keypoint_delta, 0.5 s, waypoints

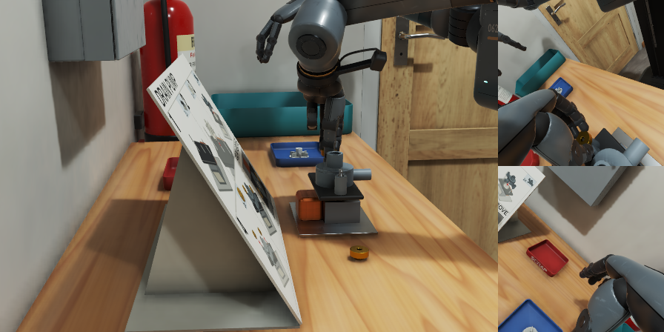R 89 108 1288, 0 100 0, -98 0 -19, 96, tips 17 -13 122, 29 106 123, 6 107 125, -18 107 121. L 131 231 950, -1 100 0, -19 0 -98, 17, tips 17 -30 123, 25 -64 124, 6 -64 124, -13 -41 58. Camera 341, 0 27 96, 100 2 0

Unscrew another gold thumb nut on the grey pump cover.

R500500502500501499500500500 L498500505522500518477500480t502483495i499508498m500507498r500500500
